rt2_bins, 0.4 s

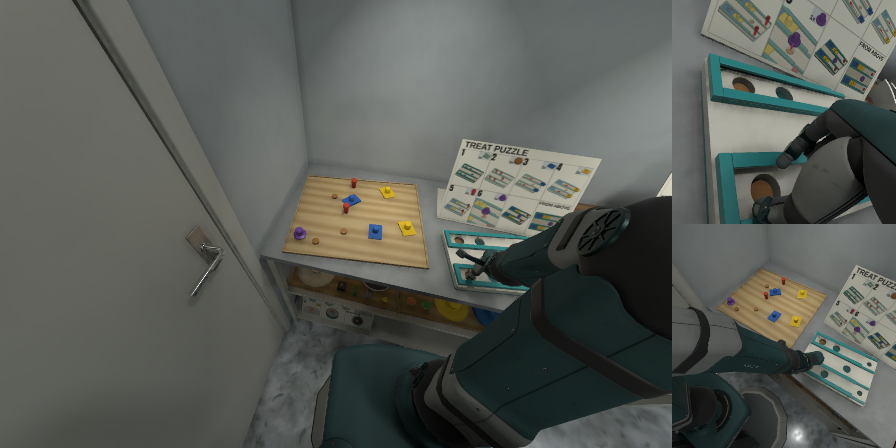R 410 -195 53, 6 8 -100, 77 -64 0, 21, tips 15 21 124, 15 71 125, 7 44 68. Base. Camera 17 183 678, 64 9 -76, 14 -99 0

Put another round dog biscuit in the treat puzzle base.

0 128 128 138 128 128 128 196 128 128 128 128 128 128 128 128 131 128 128 128
